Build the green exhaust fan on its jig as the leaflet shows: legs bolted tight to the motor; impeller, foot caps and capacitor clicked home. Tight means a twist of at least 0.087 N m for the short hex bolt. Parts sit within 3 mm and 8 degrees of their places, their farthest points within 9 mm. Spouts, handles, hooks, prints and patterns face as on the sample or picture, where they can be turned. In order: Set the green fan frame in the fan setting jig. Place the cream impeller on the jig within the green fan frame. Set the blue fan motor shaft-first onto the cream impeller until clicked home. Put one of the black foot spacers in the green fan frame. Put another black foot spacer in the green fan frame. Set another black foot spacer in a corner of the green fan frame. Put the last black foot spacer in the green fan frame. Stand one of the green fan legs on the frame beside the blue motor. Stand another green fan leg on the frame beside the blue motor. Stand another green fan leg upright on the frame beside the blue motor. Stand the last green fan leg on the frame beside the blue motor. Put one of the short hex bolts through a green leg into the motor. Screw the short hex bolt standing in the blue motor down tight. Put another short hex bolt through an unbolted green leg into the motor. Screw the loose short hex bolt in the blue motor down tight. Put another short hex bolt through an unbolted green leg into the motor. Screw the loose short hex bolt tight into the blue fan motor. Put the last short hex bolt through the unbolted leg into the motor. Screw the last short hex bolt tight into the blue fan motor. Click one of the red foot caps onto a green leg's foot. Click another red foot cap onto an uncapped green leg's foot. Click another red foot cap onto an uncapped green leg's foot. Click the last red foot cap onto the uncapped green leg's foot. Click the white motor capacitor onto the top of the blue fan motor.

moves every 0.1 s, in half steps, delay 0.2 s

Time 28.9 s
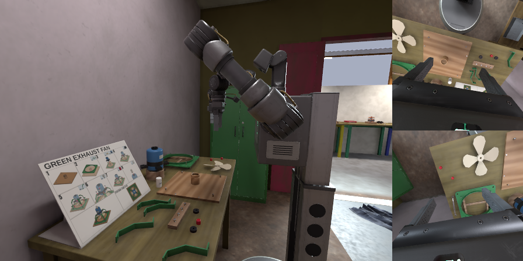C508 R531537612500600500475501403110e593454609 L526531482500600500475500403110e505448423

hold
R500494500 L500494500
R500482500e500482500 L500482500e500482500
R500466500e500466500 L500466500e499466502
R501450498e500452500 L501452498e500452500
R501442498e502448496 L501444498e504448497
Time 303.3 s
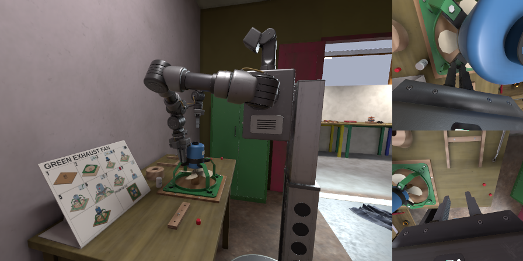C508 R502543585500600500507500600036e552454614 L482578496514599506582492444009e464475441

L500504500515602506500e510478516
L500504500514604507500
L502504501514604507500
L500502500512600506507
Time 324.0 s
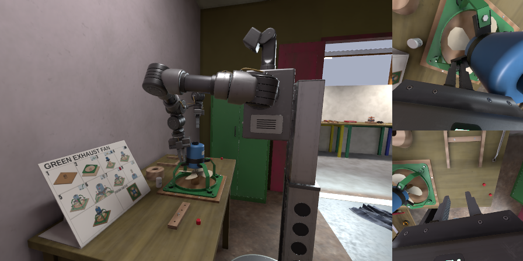C508 R502543585500600500507500600036e552454614 L482578496514599508599487495008e463479438

hold
L500502500504516502500
L500502500505528503500
L500502500504524502500
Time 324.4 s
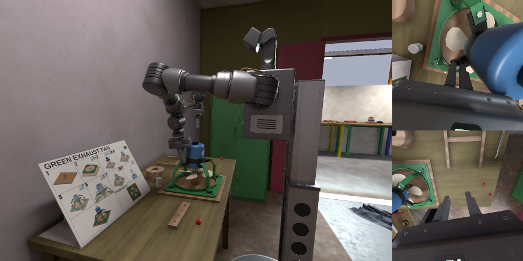C508 R502543585500600500507500600036e552454614 L482578496513599508598488486008e463478438

hold
hold
hold
L500502500502516501500
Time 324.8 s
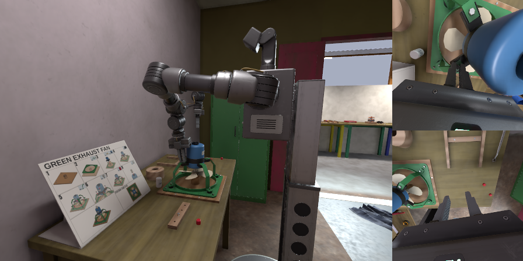C508 R502543585500600500507500600036e552454614 L482578496513599508596489473008e463478438

L500502500504528502500
L500502500504524502500
hold
hold
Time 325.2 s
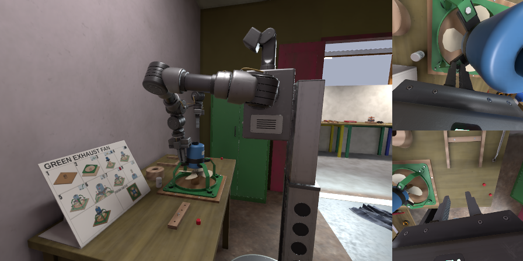C508 R502543585500600500507500600036e552454614 L482578496514599508593490464008e463477439

hold
L500502500502514501500
L500502500504526502500
L500502500504524502500
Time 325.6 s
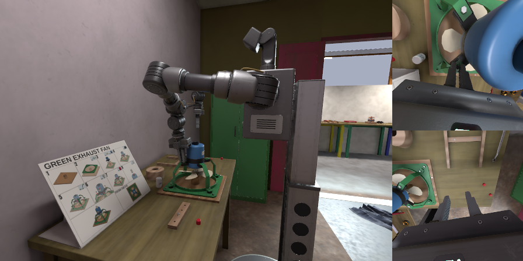C508 R502543585500600500507500600036e552454614 L482578496513599508591491460008e463477439

hold
hold
hold
L500502500502516501500
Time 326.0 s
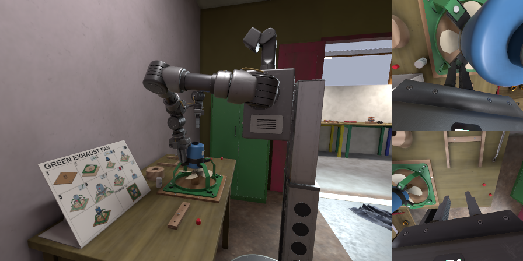C508 R502543585500600500507500600036e552454614 L482578496514599508586492449008e463476439

L500502500504528502500
L500502500504524502500
hold
hold
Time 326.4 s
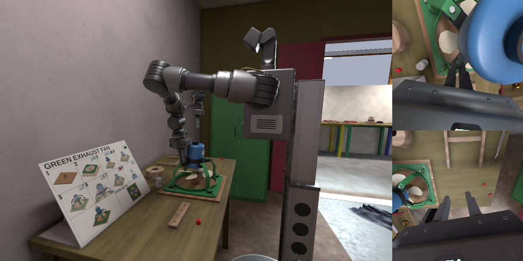C508 R502543585500600500507500600036e552454614 L482578496514599508583493444008e463476439

hold
L500502500504516502500e502492501
L500502500505528503500
L500502500504524502500
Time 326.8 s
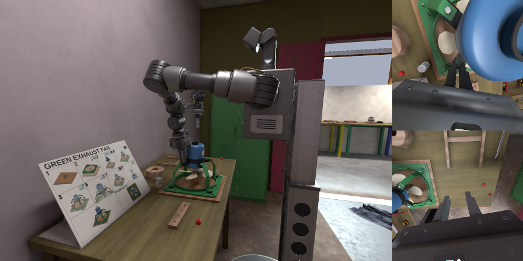C508 R502543585500600500507500600036e552454614 L482578496514599508579494439008e464476440

hold
hold
hold
L500502500500502500510
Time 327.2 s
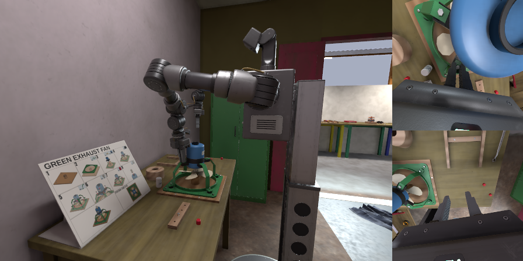C508 R502543585500600500507500600036e552454614 L482578496514599508570496429008e464474440

L500502500500502500508
hold
hold
hold
hold
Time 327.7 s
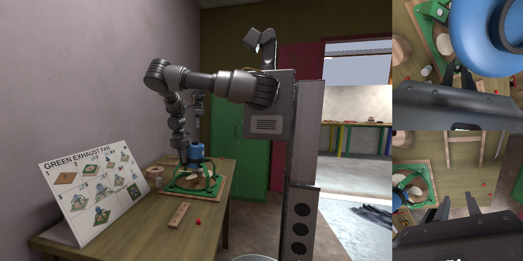C508 R502543585500600500507500600036e552454614 L482578496514599508570496429016e464474440

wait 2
L498486499
L495468497500496500500
L492458494499484502500
L493462487499470502507
L496482478496462503500
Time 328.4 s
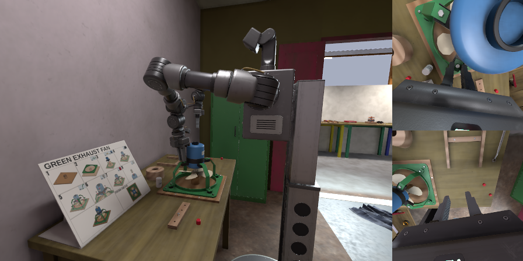C508 R502543585500600500507500600036e552454614 L481575496513599508570496429016e464472439

L497502467496458503500
L498516461496458503500
L497518458496458503500
L499518459495460502500
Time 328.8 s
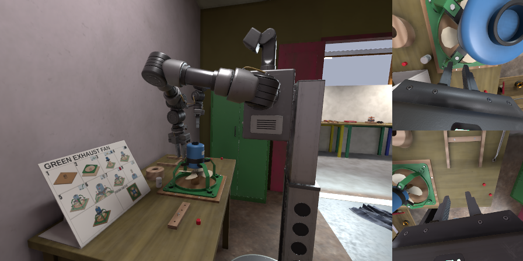C508 R502543585500600500507500600036e552454614 L480571493510599509583496444023e464470434

L499516459495460502500e495506475
L500518457495460502500e495506475
L500518457495460502500
L500518457495460502500
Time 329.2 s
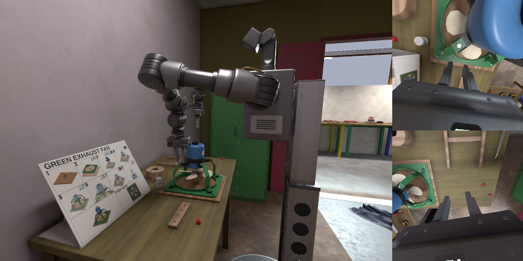C508 R502543585500600500507500600036e552454614 L480575484506599508597496474023e462472428

L500518457496460500500
L498518456496458500500
L500518457496458500500
L500518457494460499500
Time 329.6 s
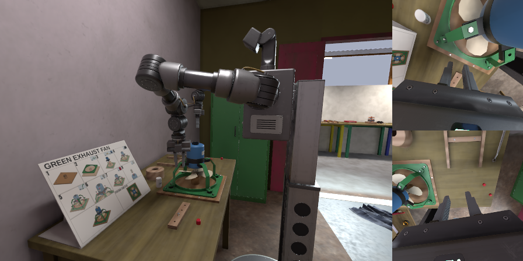C508 R502543585500600500507500600036e552454614 L480578475503600506600497502023e461475423

L499518459494460499500
L500518457494460499500
L502518458496460500500e499510472
L500516457496460498500e501510471
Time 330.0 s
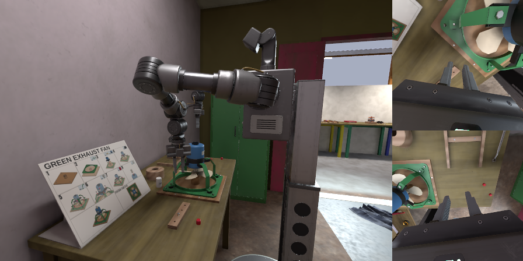C508 R502543585500600500507500600036e552454614 L479582467502600503595497530023e460478417

L502516458495460497500e500510473
L502516458495460497500
L502518458495460497500e501528460
L500520457496458498500e503540450
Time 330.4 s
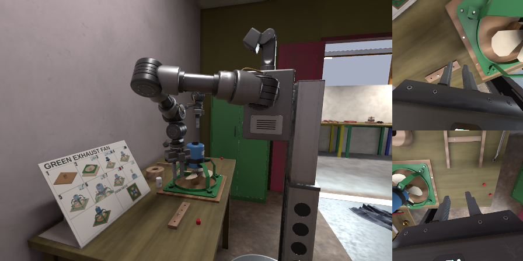C508 R502543585500600500507500600036e552454614 L479585458503600501583497556023e460480411

L500518457496460498500
L502518458497460496500
L501516460496460495500
L501516460496458495500
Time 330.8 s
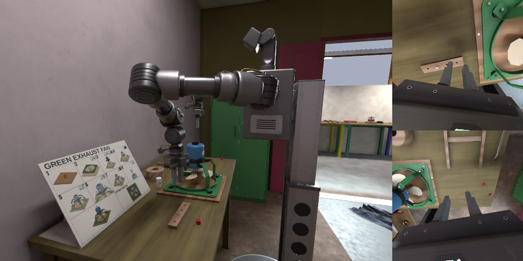C508 R502543585500600500507500600036e552454614 L480589451504600499566498575023e461486402

L501516460497460496500
L503518459498460495500
L502518458498460495500
L502518458497460496500
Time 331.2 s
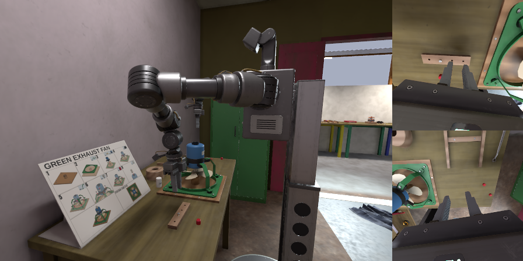C508 R502543585500600500507500600036e552454614 L480592443507600498543499590023e463490394

L501518460497458496500e521528443
L502518461498458495500
L501518460498460495500
L501520467500460496500
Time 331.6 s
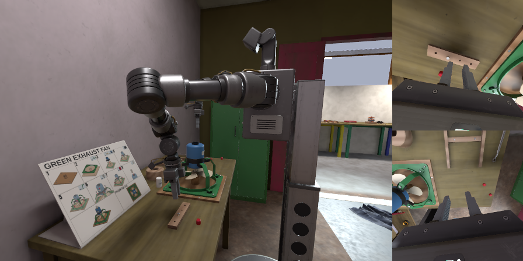C508 R502543585500600500507500600036e552454614 L480596435511599499516499599023e466494383

L504526475500462496500
L504526488500470496500
L504522497499480497500
L504512502500490500500
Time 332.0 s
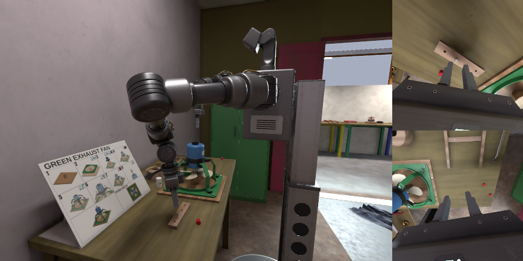C508 R502543585500600500507500600036e552454614 L480601427515599503484499599023e470498374

L502504501500496500500
hold
L500500500
hold
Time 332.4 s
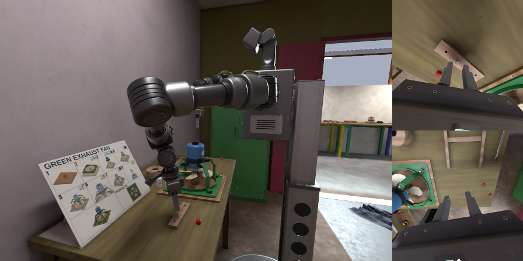C508 R502543585500600500507500600036e552454614 L481604427515599504475500597023e471500373

L502506501
L504514502
L505524503
L505530503
L504528500
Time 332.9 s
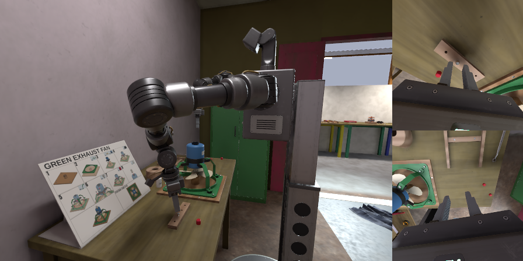C508 R502543585500600500507500600036e552454614 L481604427516599504475500597023e471501374

L503518499
L502508501
L502504501
hold
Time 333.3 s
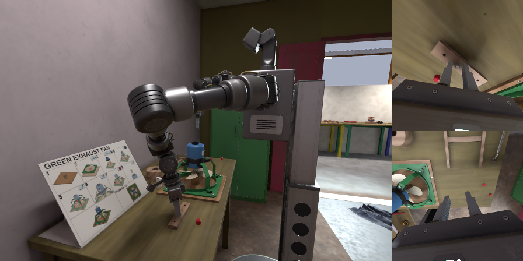C508 R502543585500600500507500600036e552454614 L482610427516599504475500597023e471505375

hold
L500500500500500500485
hold
hold
hold
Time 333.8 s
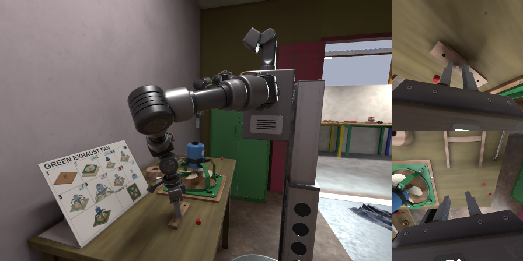C508 R502543585500600500507500600036e552454614 L482611427516599504475500597023e471505375

hold
hold
L500500500499500502497
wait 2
R509518514499508497500 L500484500
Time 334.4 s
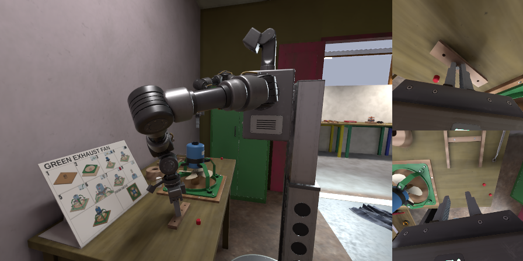C508 R502543585500600500507500600036e552454614 L482611427515599504475500597010e471505375

R517538527500518496500 L500466500501496498500
R530562543498528495500 L500442500501486498500
R535576554499536493500 L501426503500476500500e507454479
R539586559497540492500 L504424509500466500500e506450480
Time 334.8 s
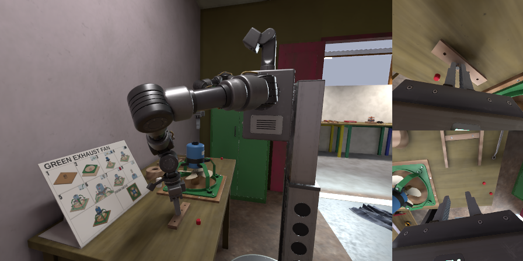C508 R503546587502600500513500599036e553456615 L482608427515599504474500597010e471503374

R538586558497540492500 L508434520500462500500
R538586558497540492500 L514448534500460500500
R536584557497540494500 L520460549498460499500
R538586558495540493500 L526468563499460497500
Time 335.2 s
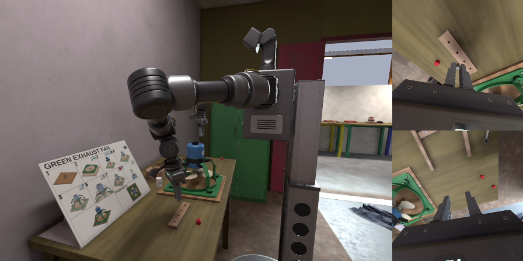C508 R511563598507600497538500593036e557468622 L483593429514599508454499589010e472495370

R538586558495540493500e531568523 L529472569501460498500
R538586558495540493500 L528474571500460500500
R537584555494540495500 L529476569500460500500
R537582555494540495500e531568514 L529474569500460500500e470482584
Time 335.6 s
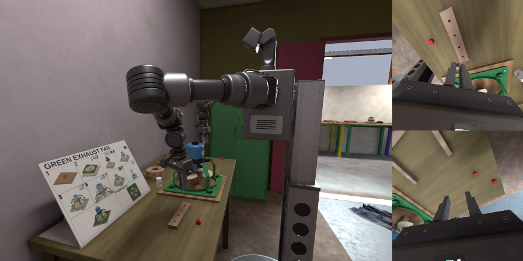C508 R517577608511599493559500581036e562480626 L487587438512599510434500576010e468492378

R535582554496538495500e527564509 L529476569501460498500e473480587
R529568544495530497500 L529474569501460498500
R519548533496522498500 L529476569501458498500
R510522516 L528474568500460500500
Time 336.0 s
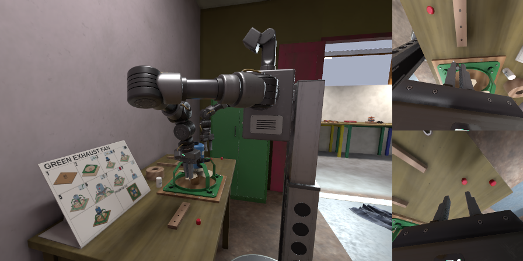C508 R525596620512598484581500559036e568493629 L493581454508599513415500552010e462489394

L528476567500460500500
L528474567500460500500
L528474568500460500500
L529474569500460500500
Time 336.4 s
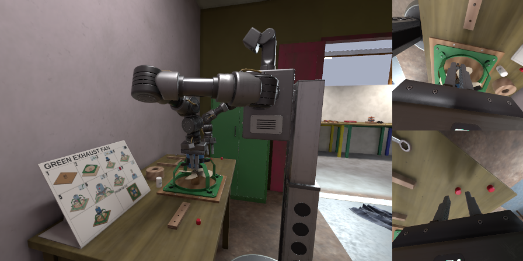C508 R528603625511598481586500550036e569498629 L499576468504599515404500527010e460485414

L528476568500460500500e519462602
L527482561501460498500e525468592
L523490555501460498500
L515508532500470500500
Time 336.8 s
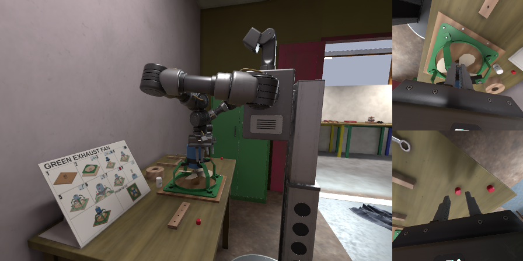C508 R528603625511598482586500551036e569497629 L505571481500599516400500499010e462479435

L504520513500482500500
R498500499500502500500 L500520500500492500500
hold
hold
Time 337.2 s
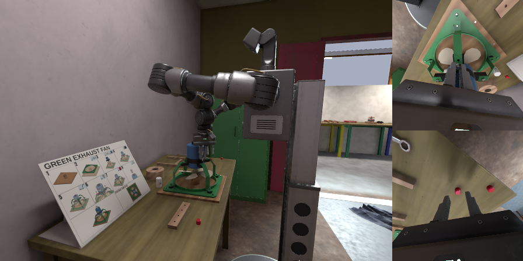C508 R528603625511598482586500551036e569498629 L508572489496599515402500478010e465477447

hold
L500500500
L498502499
L498506499
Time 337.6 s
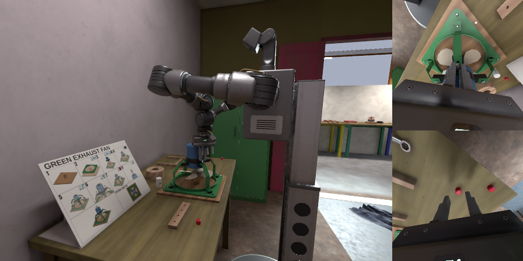C508 R528603625511598482587500550036e569498629 L508573489496599515403500477010e465479447

L500510500
L500512500
L500510500
L500508500
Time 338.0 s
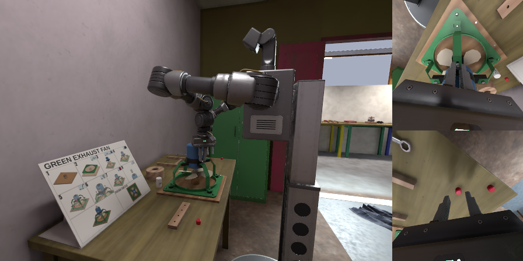C508 R528603625511598482587500550036e569498629 L508574489496599515403500477010e465480447

L501508498
L501508498
L500510500
L500512500
